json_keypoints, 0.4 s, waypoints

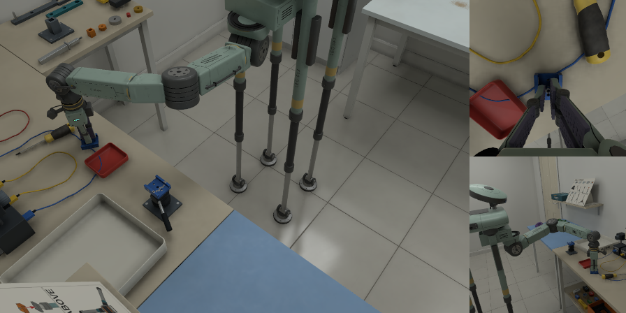R 735 -270 32, 0 0 -100, -57 -82 0, 8. Base. Camera 1116 716 1025, -48 -43 -76, -65 76 -1
{"arm": {"points": [735.7, -269.7, 152.2, 743.3, -258.3, 32.1, 727.2, -281.4, 32.2]}, "base": [0.0, 0.0, 0.000]}

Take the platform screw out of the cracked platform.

{"arm": {"points": [735.5, -269.7, 150.7, 743.2, -258.7, 30.6, 727.2, -281.4, 30.7]}}
